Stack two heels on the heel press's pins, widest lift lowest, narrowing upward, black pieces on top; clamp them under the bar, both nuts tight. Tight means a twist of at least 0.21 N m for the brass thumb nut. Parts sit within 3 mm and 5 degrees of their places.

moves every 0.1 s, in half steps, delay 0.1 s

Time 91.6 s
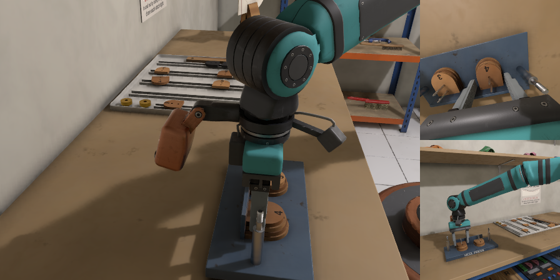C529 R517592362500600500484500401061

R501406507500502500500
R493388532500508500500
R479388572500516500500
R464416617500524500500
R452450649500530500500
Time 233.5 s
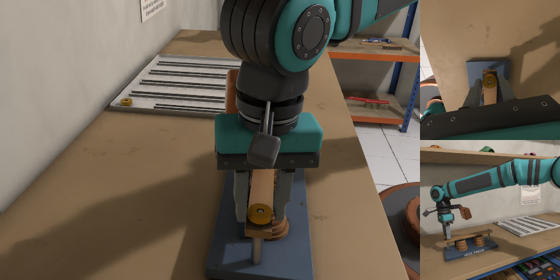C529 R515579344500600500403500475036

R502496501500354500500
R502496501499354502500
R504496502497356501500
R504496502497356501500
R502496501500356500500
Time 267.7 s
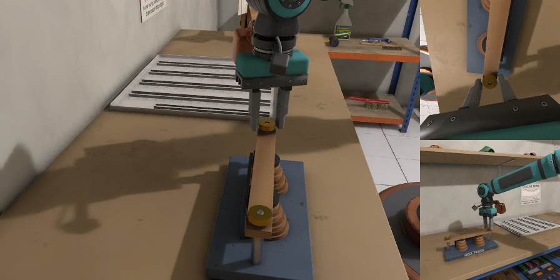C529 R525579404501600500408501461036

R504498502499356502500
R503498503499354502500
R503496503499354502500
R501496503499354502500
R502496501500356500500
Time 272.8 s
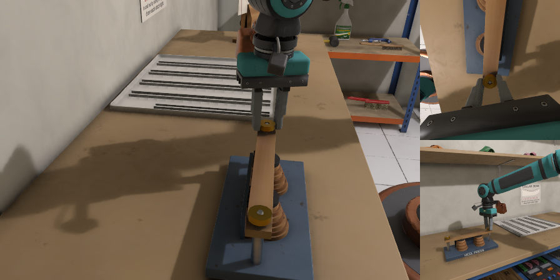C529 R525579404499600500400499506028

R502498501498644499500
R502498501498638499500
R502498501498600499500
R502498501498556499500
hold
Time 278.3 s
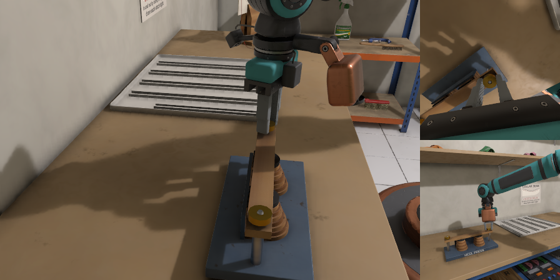C529 R525579404500600500569500573027

R503498503500646500500
R503498503500646500500
R503498503500646500500
R503498503500646500500
R503498503500646500500
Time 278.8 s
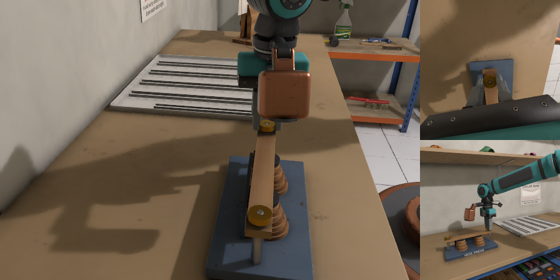C529 R525579404500600500598500479027

R503498503500646500500
R503498503500646500500
R503498503500646500500
R503498503500646500500
R503498503500646500500
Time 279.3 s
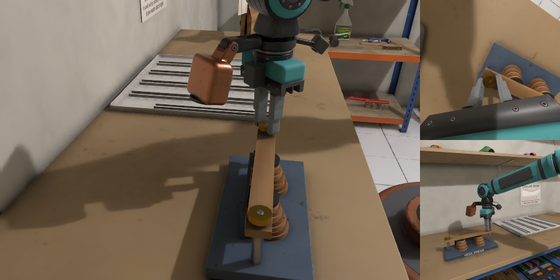C529 R525580404500600500532500405027

R503498503500646500500
R503498503500646500500
R503498503500646500500
R504498502500646500500
R504498502500646500500
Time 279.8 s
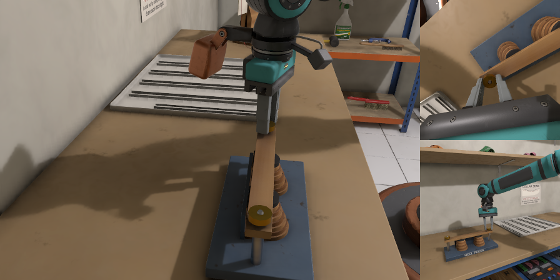C529 R525580404500600500435500424027

R504498502500646500500
R504498502500644500500
R504498502500644500500
R504498502500644500500
R504498502500644500500
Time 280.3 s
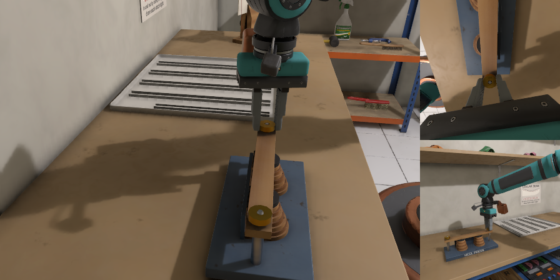C529 R525580404500600500401500516027

R502498501500646500500
R502498501500638500500
R501498503500600500500
hold
hold
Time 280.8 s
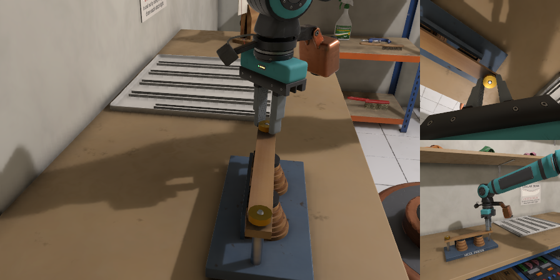C529 R525580404500600500445500584027

R501498503500504500500
hold
hold
hold
R501498503500454500510
R501498503500408500509
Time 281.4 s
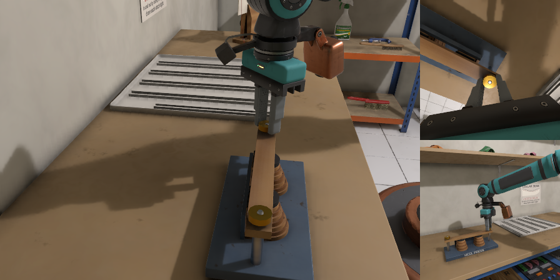C529 R525580404500600500447500585029

R502496501500370500500
R504496502500358500500
R504496502499354502500
R502498501499354502500
R502498501499354502500
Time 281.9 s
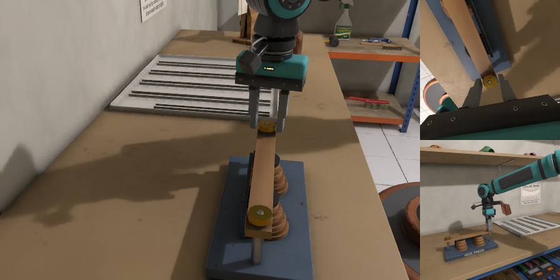C529 R525580405500600500401500512036

R502498501502356501500
R502496501502356501500
R504496502499356502500
R504496502499354502500
R504498502499354502500
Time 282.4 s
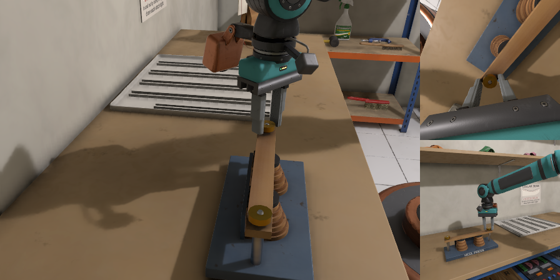C529 R525580404500600500439500421036

R502498501500354500500
R502498501500356500500
R501496503500356500500
R501496503500356500500
R501496503500354500500
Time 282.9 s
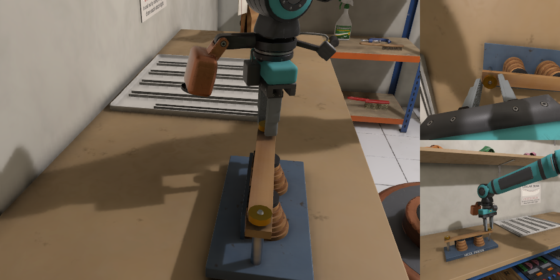C529 R525580404500600500536500407036

R502498501498354499500
R502498501498354499500
R504498502498356499500
R504496502500356500500
R502496501500356500500
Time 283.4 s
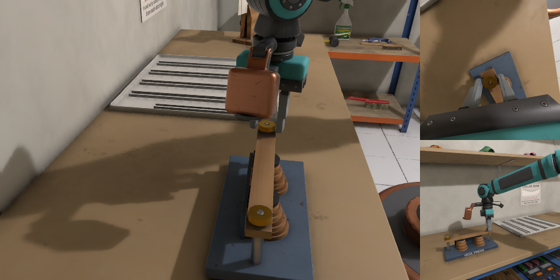C529 R525580404500600500599500483036

R502496501500354500500
R501498503500354500500
R501498503500354500500
R501498503500356500500
R502498501500356500500
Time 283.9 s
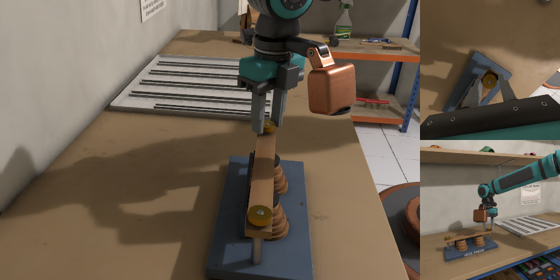C529 R525580404499600500565501576036

R502498501500364500500
R502496501500400500500
hold
hold
R504498502502496501500
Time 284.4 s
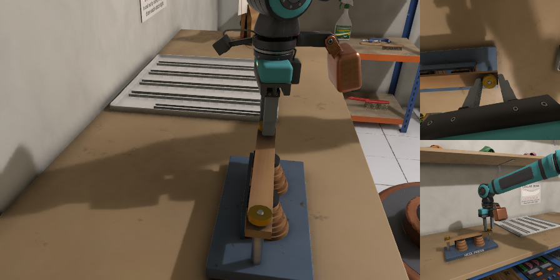C529 R525580404500600499497501600036

hold
hold
hold
R502496501500546500484
R502496501500592500500
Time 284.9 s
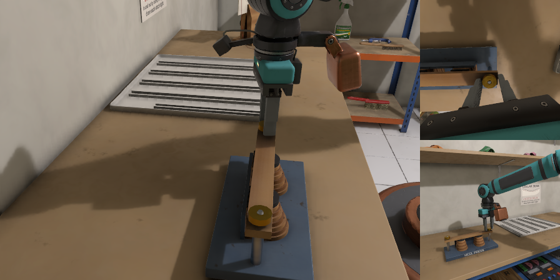C529 R525580404499600500496500600035

R501498503500630500500
R501498503500642500500
R501498503500646500500
R501496503500648500500
R501496503499646502500
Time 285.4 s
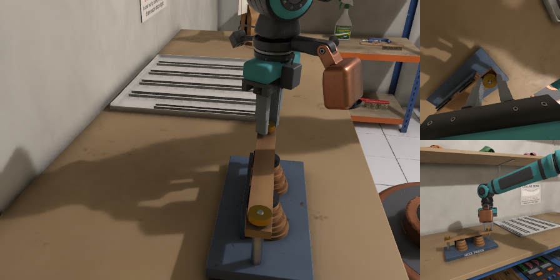C529 R525580404500600500575500566029

R503496503499646502500
R503496503499646502500
R504498502499646502500
R503498503499646502500
R501498503499644502500
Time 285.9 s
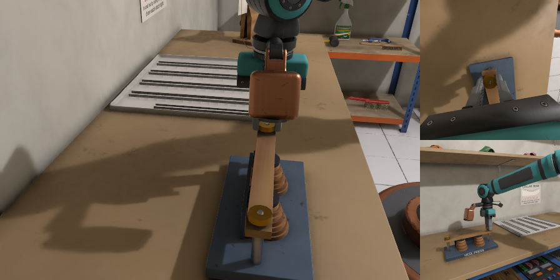C529 R525580404500600500595500468027

R501498503499644502490
R501498503500644500500
R501498503500646500500
R501498503500646500500
R501498503500646500500
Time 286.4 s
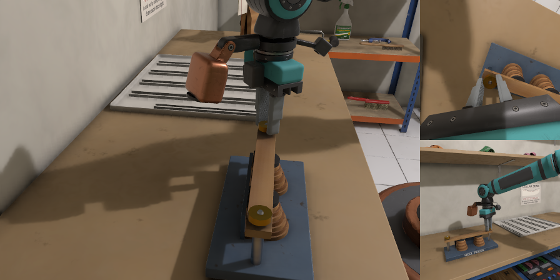C529 R525580404500600500522500402027

R501498503500646500500
R501498503500646500500
R501498503500646500500
R501498503500644500500
R503498503500644500500
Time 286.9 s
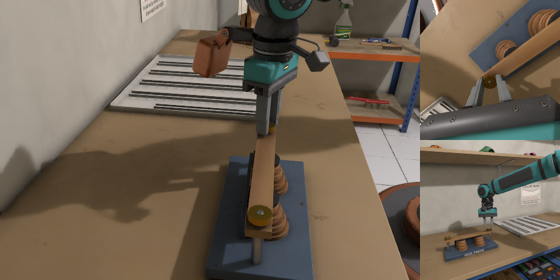C529 R525580404500600499428500431027

R503498503500644500500
R503498503500646500500
R503498503500646500500
R503498503500646500500
R503498503501646498500
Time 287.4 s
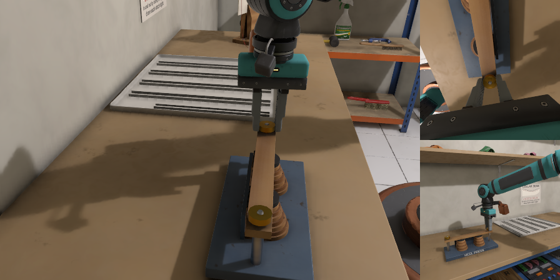C529 R525580404499600500404500526027

R503498503501638498500
R503496503501600498500
hold
hold
R503496503500504500500
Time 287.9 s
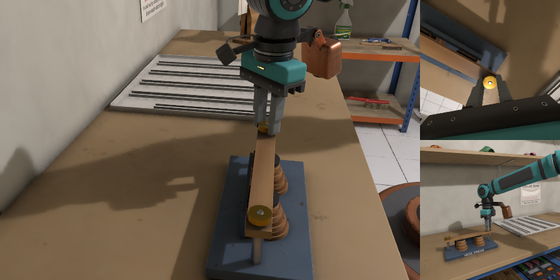C529 R525580404500600500447500585027

hold
hold
hold
R502498501500500500500
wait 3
R503496503500456500510
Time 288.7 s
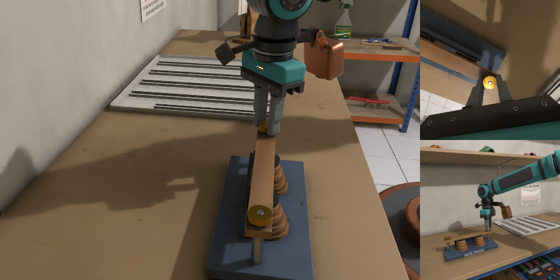C529 R525580404500600500448500585027

R503496503500414500509
R503496503500378500500
R504498502500366500500
R504498502500364500500
R504498502500362500500
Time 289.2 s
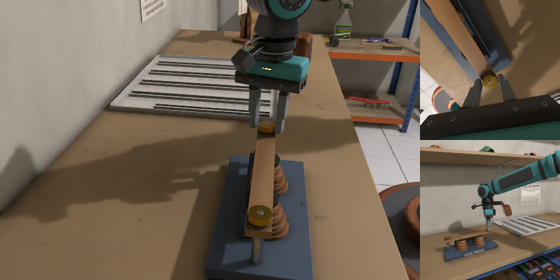C529 R525580404500600500404500527036

R502496501500362500500
R502496501499360502500
R502498501499362502500
R503498503499362502500
R503498503499362502500
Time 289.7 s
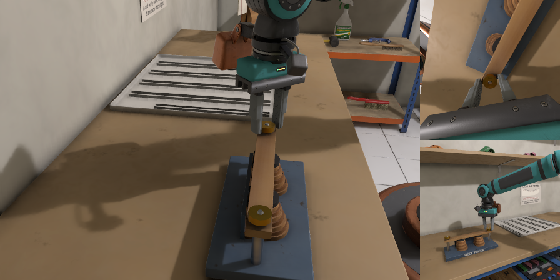C529 R525580404500600500424500435036

R501496503499360502500
R502496501499360502500
R502496501499362502500
R502498501500362500500
R504498502500362500500
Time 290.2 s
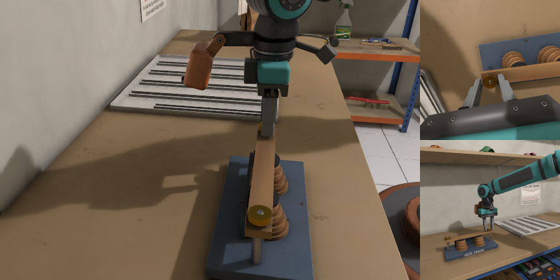C529 R525580404500600500512500401036

R502498501500362500500
R502496501499362502500
R502496501499362502500
R501496503500360500500
R503498503500360500500
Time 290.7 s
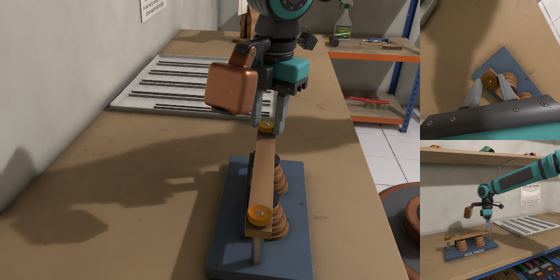C529 R525580404499600500589501455036

R501498503500360500500
R502498501500362500500
R502496501500366500500
R502498501501402498500
R502498501501444498500
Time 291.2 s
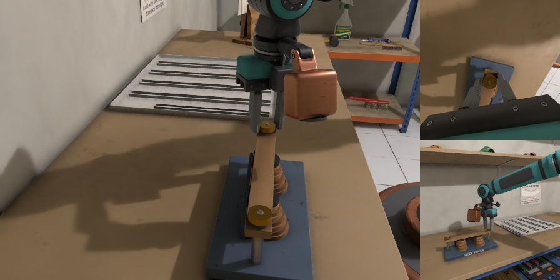C529 R525580404499600500589501546036

hold
hold
R504496502
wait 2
R502498501499546502484
R501498503499590502500
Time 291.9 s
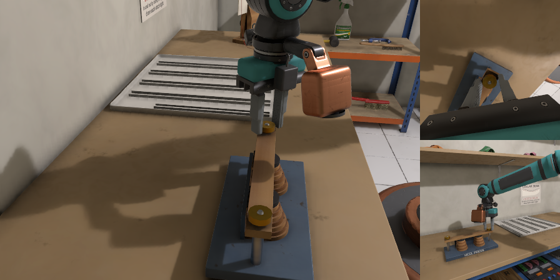C529 R525580404500600500585500553036

R501498503500628500500
R504498502498642499500
R504498502500646500500
R504498502500646500500
R504498502500644500490
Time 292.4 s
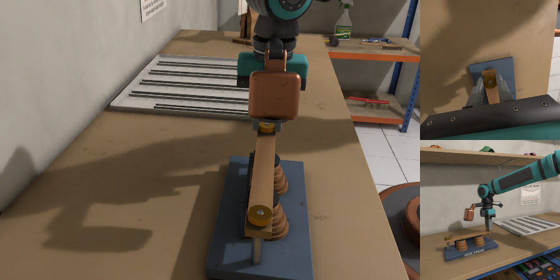C529 R525580404500600500595500468027

R503498503500644500500
R501496503500644500500
R501496503500644500500
R501496503500644500500
R501496503500640500500
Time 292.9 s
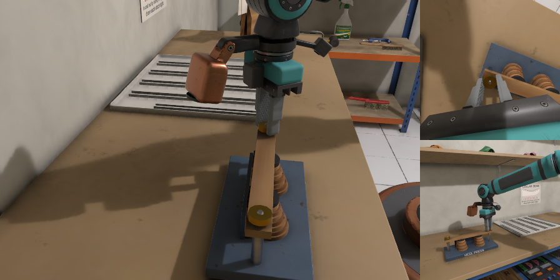C529 R525580404500600500522500402027

R501496503500624500500
R501496503500604500500
R503496503502590501500
R503496503502582501500
R503496503500582500500
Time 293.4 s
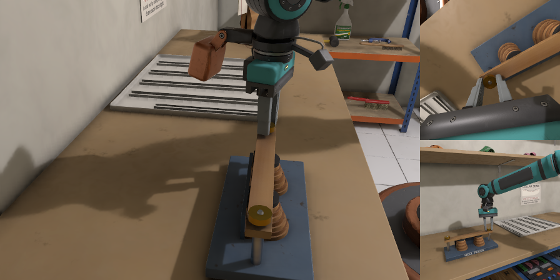C529 R525580404500600500445500416027

R502496501500498500500
hold
hold
hold
R504498502
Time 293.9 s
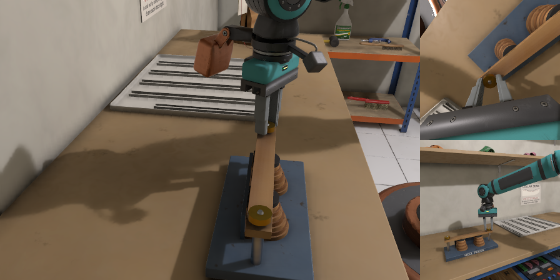C529 R525580404500600500440500420027

R504498502500496500533
hold
hold
hold
R502496501
